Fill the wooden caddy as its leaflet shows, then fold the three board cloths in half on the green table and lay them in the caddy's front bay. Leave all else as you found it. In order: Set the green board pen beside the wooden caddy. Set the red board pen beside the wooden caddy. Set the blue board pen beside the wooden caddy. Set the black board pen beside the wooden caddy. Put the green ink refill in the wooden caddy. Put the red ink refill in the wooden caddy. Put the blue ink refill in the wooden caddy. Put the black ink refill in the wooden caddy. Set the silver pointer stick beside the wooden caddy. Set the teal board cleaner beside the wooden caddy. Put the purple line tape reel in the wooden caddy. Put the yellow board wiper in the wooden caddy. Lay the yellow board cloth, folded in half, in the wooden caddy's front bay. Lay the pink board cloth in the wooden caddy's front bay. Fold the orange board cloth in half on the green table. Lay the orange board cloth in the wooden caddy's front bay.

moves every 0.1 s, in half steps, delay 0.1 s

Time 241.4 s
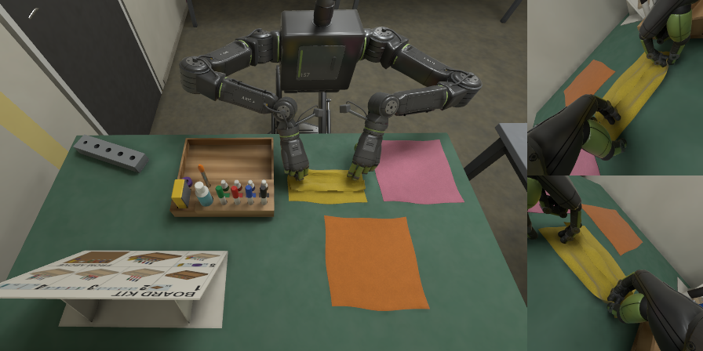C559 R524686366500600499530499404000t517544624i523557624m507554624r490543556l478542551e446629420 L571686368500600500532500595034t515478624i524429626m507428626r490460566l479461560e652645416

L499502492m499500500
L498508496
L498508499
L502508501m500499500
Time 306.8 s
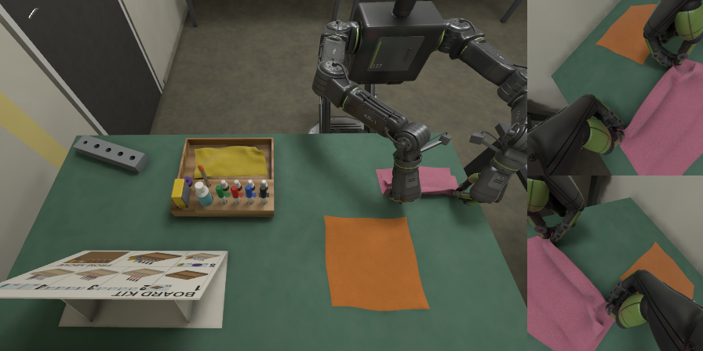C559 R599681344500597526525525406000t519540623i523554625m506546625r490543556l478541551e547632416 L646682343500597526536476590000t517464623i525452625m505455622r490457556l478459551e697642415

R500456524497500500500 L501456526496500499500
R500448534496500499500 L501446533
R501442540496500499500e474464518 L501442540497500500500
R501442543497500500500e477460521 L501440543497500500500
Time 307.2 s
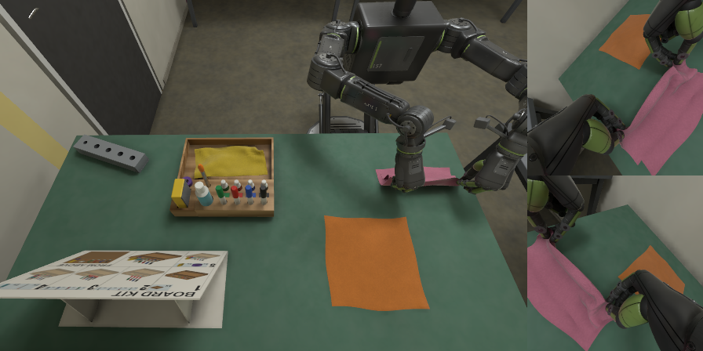C559 R599672350501597523525522406000t519540623i523554625m506546625r490543556l478541551e543627418 L646673348500597523536478591000t517464623i525452625m505455622r490457556l478459551e702639416

R500446547497500500500 L503444547496500499500
R501450550496500499500 L501448550496500499500
R501452553496500499500 L501452553497500500500
R501452553497500500500 L500454554496500502500
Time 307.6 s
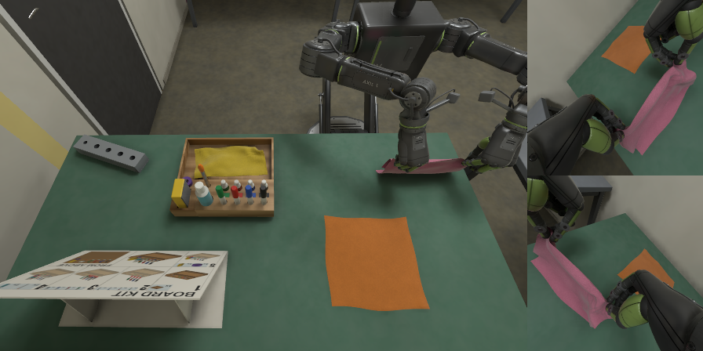C559 R599661360501598520525519405000t519540623i523554625m506546625r490543556l478541551e536620423 L646661358501598520536482592000t517464623i525452625m505455622r490457556l478459551e708634420

R501454553496500502500 L502454556494500501500
R502454556 L502454556
R502454556497500500500 L503452554498500499500
R500454554e484472525 L500452554497500500500
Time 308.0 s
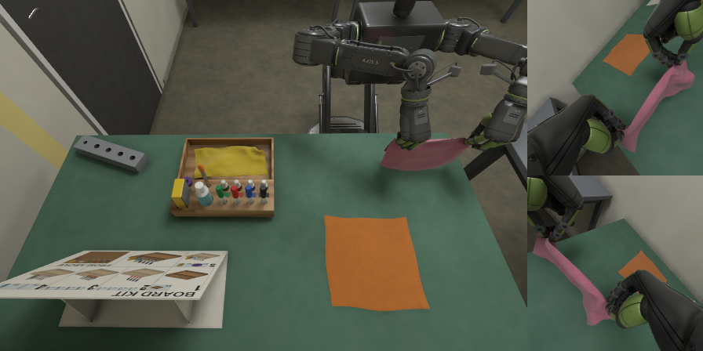C559 R599650373500599516524516404000t519540623i523554625m506546625r490543556l478541551e530613429 L647650372500599516536485592000t517464623i525452625m505455622r490457556l478459551e715628425

R501454553497500500500 L500454554497500500500
R502460548497500500500 L501460550
R501466543 L502464541498500499500
R500476530 L500474527
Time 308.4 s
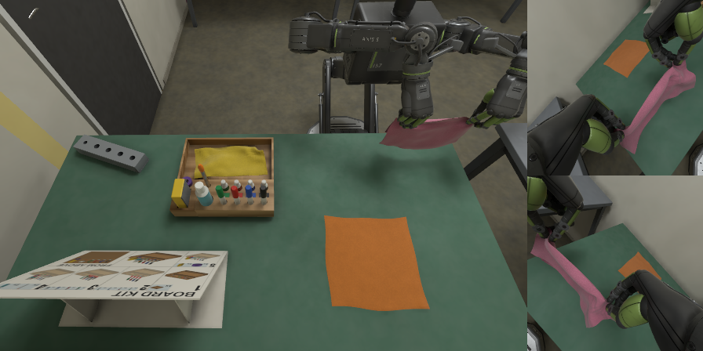C559 R599641383500599514524514404000t519540623i523554625m506546625r490543556l478541551e527608434 L647641382500599514535487593000t517464623i525452625m505455622r490457556l478459551e718624428

R500482517500500500500 L499484519
R500492507
L500496503
R500498503
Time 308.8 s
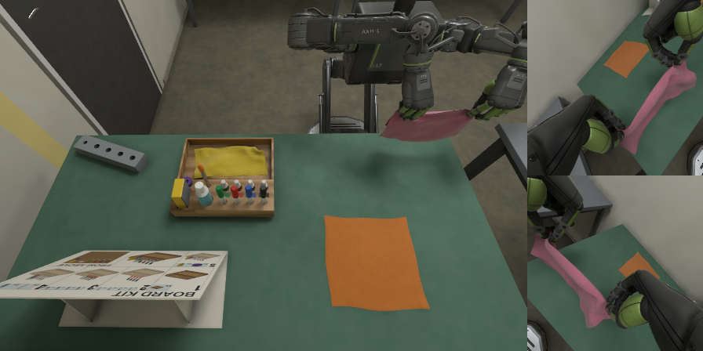C559 R599639385500599514524514404000t519540623i523554625m506546625r490543556l478541551e527607435 L647640384500599514535487593000t517464623i525452625m505455622r490457556l478459551e718623428

hold
hold
hold
B500496500
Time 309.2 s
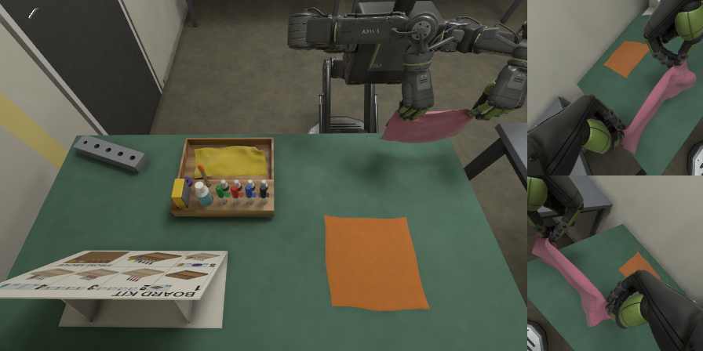C559 R599639385500599514524514404000t519540623i523554625m506546625r490543556l478541551e527607435 L647639384500599514535487593000t517464623i525452625m505455622r490457556l478459551e718623428

B500490500
R496498502498500499500 B500482500
B500475500
B500469499
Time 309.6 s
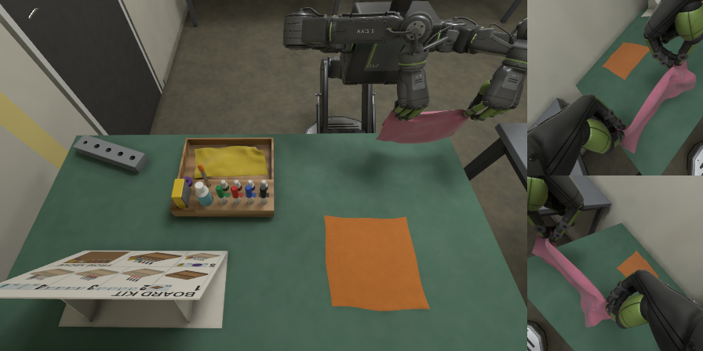C559 R595639385500599514524513404000t519540623i523554625m506546625r490543556l478541551e522607435 L642640384500599514535487593000t517464623i525452625m505455622r490457556l478459551e714623428

B500463499
B500457499
B500452500
B500447500
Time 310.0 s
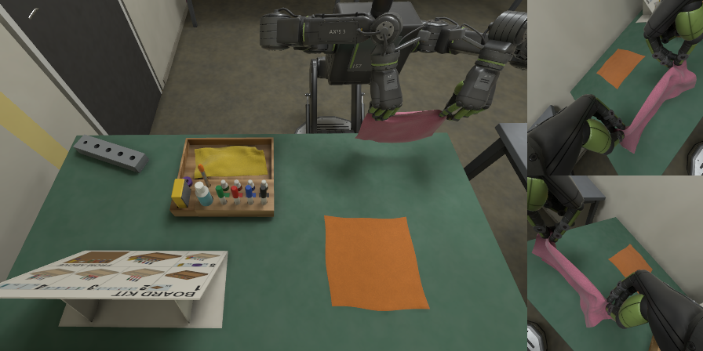C559 R577639386500599514524513404000t519540623i523554625m506546625r490543556l478541551e506607436 L624640384500599514536487593000t517464623i525452625m505455622r490457556l478459551e698623428

R496498502 B500443499
B500439499
B499436499
B499433499
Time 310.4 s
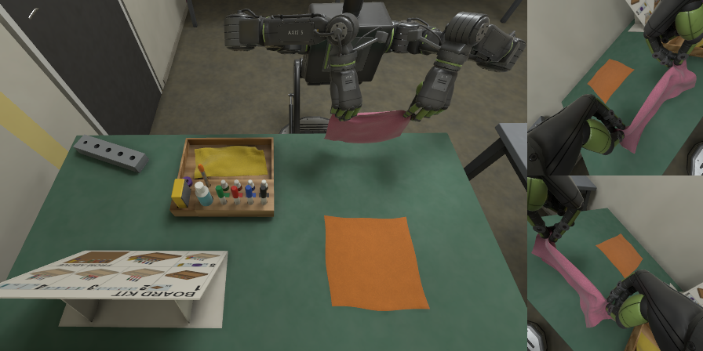C559 R547639386500599514524513404000t519540623i523554625m506546625r490543556l478541551e474607436 L594640385500599514536487592000t517464623i525452625m505455622r490457556l478459551e665623428

B500432499
B500431499
B500430499
B500430499
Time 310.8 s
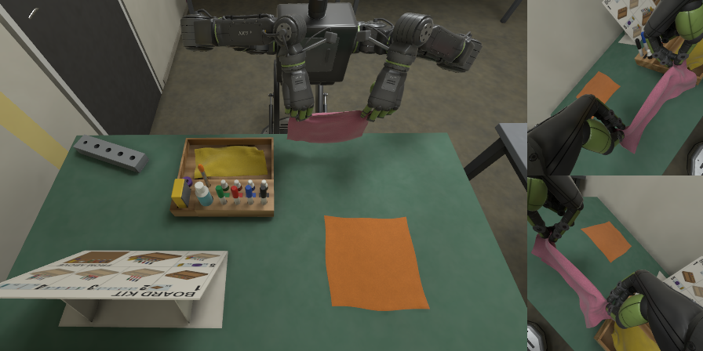C559 R515639387500599514523513404000t519540623i523554625m506546625r490543556l478541551e443607437 L563640385501599514536487592000t517464623i525452625m505455622r490457556l478459551e634623429

B500431499
B500433499
B500435499
B500438499
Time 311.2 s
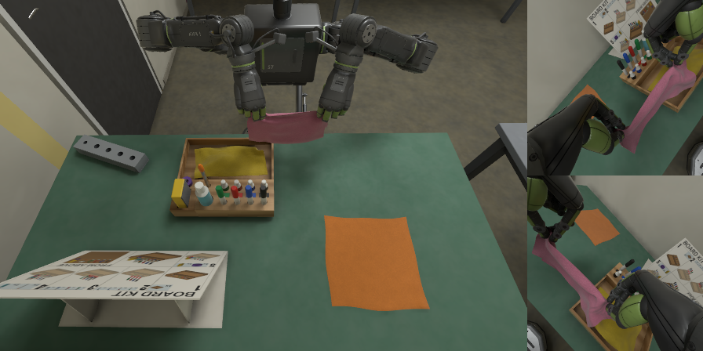C559 R488639387501599514523513404000t519540623i523554625m506546625r490543556l478541551e420607438 L536639386501599514536487592000t517464623i525452625m505455622r490457556l478459551e611623429

B500442500
B500446500
L503498502499500502500 B500450499
B500455499
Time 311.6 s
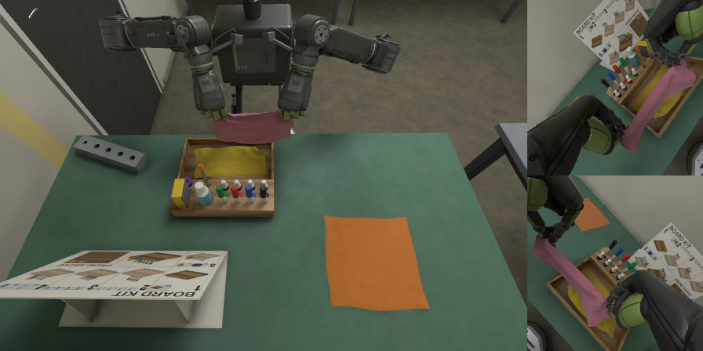C559 R463639388501599514523513404000t519540623i523554625m506546625r490543556l478541551e394607438 L510639386501599514536487592000t517464623i525452625m505455622r490457556l478459551e585623429

B500461499
B500467500
B500474500
B499481500
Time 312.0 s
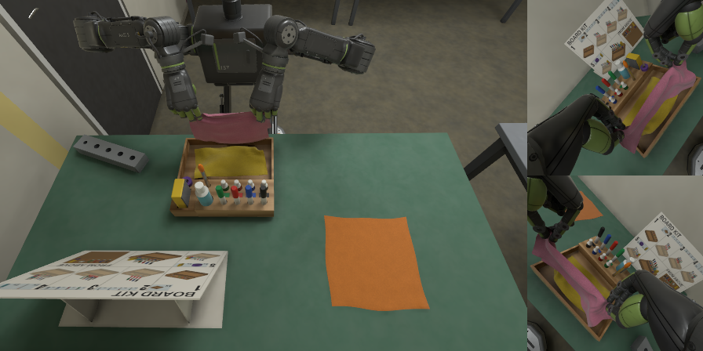C559 R446639388501599514523513404000t519540623i523554625m506546625r490543556l478541551e376607439 L494639386500599513537487592000t517464623i525452625m505455622r490457556l478459551e567623429

B499487500
B500494500
hold
hold
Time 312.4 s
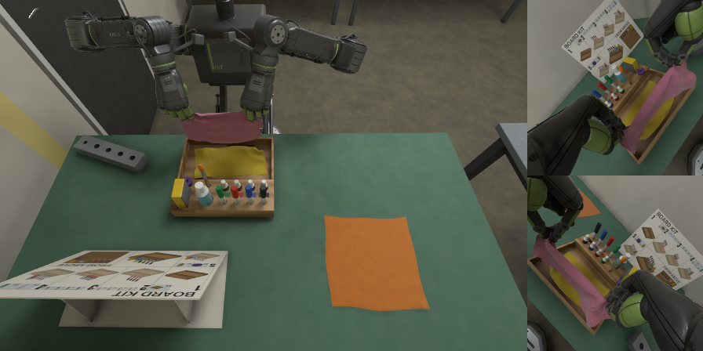C559 R441639389501599514523513404000t519540623i523554625m506546625r490543556l478541551e370607439 L489639387500599513537487592000t517464623i525452625m505455622r490457556l478459551e561623430

hold
hold
hold
hold
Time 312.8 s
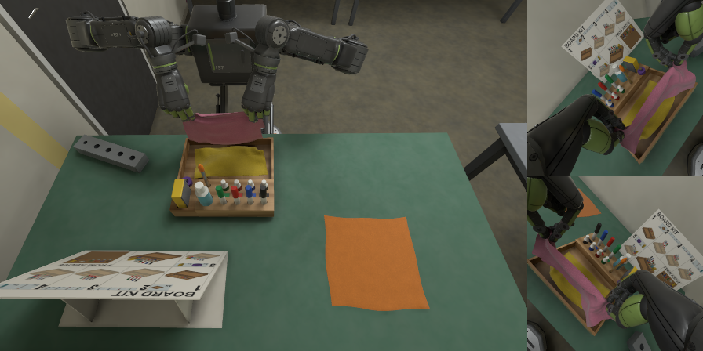C559 R442639388501599514523513404000t519540623i523554625m506546625r490543556l478541551e370607439 L490640387500599514537487592000t517464623i525452625m505455622r490457556l478459551e562623430

hold
hold
hold
hold
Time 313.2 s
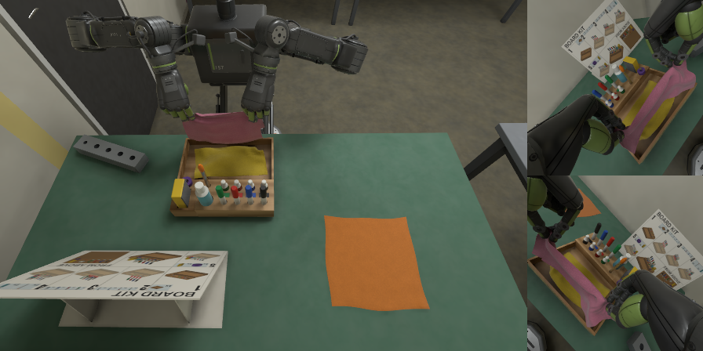C559 R442639388501599514523513404000t519540623i523554625m506546625r490543556l478541551e370607439 L489640386500599513537487592000t517464623i525452625m505455622r490457556l478459551e561623430

hold
hold
hold
hold
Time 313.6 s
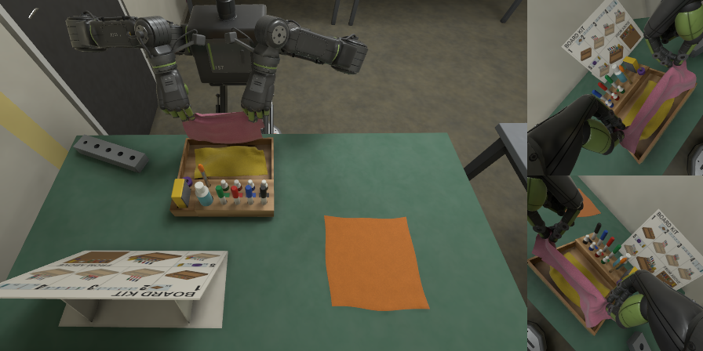C559 R442639388501599514523513404000t519540623i523554625m506546625r490543556l478541551e370607439 L489640387500599513537487592000t517464623i525452625m505455622r490457556l478459551e561623430

R500504503 L500504503
R500512503 L500512503
R499526502500498500500 L500526503
R499536502 L499536504500498500500
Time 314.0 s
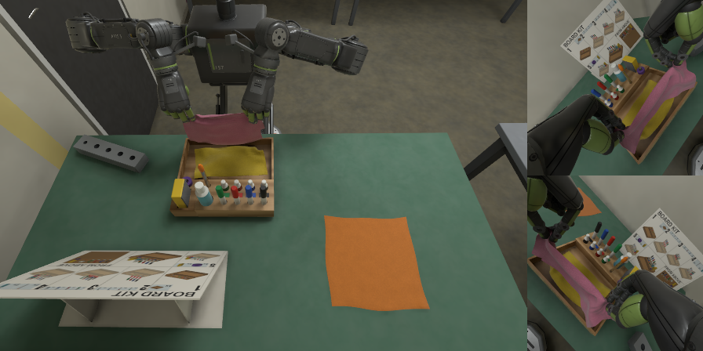C559 R442641388500599514523513404000t519540623i523554625m506546625r490543556l478541551e369607439 L489642387500599513537488592000t517464623i525452625m505455622r490457556l478459551e562624430

R498540499500498500500 L499542502
R498540496500498500500 L500540497
R498538489 L500538490
R500534480 L500534480
